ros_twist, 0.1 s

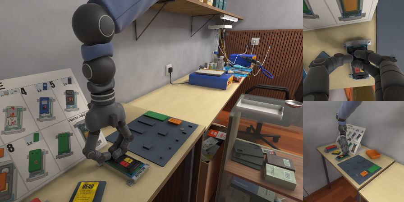R 598 207 811, 1 0 -100, 2 -100 0, 0, tips 0 -13 160, 15 11 160, -15 7 159. Camera 208 387 1150, 69 -62 -37, -67 -74 -2

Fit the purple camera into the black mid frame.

twist: {linear: {x: -0.003, y: 0.001, z: -0.005}, angular: {x: 0.00, y: 0.01, z: -0.03}}
gripper: {position: 0.000}
thumb: {thumb_x: 0.000, thumb_y: 0.000, thumb_z: 0.000}
index: {index_x: 0.000, index_y: 0.000, index_z: 0.000}
middle: {middle_x: 0.000, middle_y: 0.000, middle_z: 0.000}
